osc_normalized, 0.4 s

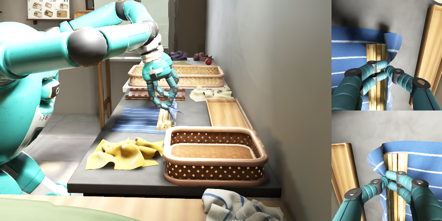R 564 -94 76, 32 0 -95, -95 0 -32, 0, tips 0 -4 143, 12 6 145, -12 8 146. L 564 63 77, 31 0 -95, 95 -1 31, 0, tips 0 6 143, 12 -7 145, -12 -6 145. Base. Camera 609 -1269 391, -4 96 -27, 100 4 0

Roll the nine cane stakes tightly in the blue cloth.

[-0.089, 0.000, -0.026, 0.001, -0.115, -0.007, 1.00, 0.000, 0.006, 0.000, 0.000, -0.008, -0.003, 0.000, 0.000, 0.000, -0.091, 0.000, -0.023, -0.009, -0.117, 0.000, 1.00, 0.000, 0.000, 0.000, 0.000, 0.000, 0.000, 0.000, 0.000, 0.000, 0.000, 0.000, 0.000]
